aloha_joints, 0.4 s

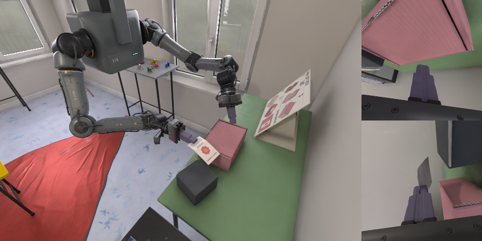R joints 21 25 -59 97 55 -25 -71, 622 -147 933, 100 -6 -1, -1 0 -100, 0. L joints 55 15 -36 65 -62 -34 55, 709 54 946, 49 -46 -74, 68 73 0, 0. Torso joints 396. Base. Camera 871 -564 1420, -47 63 -62, 81 59 -2
[0.967, 0.268, -0.631, 1.142, -1.081, -0.598, 0.960, 0.00, 0.365, 0.433, -1.024, 1.690, 0.955, -0.437, -1.231, 0.00, 0.396, 0.000, 0.000, 0.000]

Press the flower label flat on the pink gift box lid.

[0.967, 0.268, -0.630, 1.141, -1.082, -0.597, 0.960, 0.00, 0.446, 0.305, -1.074, 1.579, 0.842, -0.426, -1.199, 0.00, 0.396, 0.000, 0.000, 0.000]
